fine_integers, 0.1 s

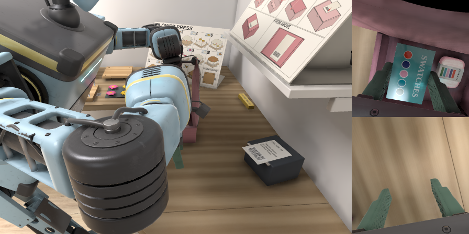R 409 -125 98, 21 0 -98, 3 -100 0, 63. L 408 206 88, 21 1 -98, 4 -100 0, 55. Base. Camera 406 -615 517, -1 85 -53, 100 3 2
40884,-12542,9833,31235,438,3285,6282,40787,20647,8816,-31164,-581,-3252,5527,0,0,0

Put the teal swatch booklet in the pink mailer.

40868,-12513,9832,31250,473,3318,6282,40866,20466,5215,-31180,-598,-3283,5233,-8,0,1
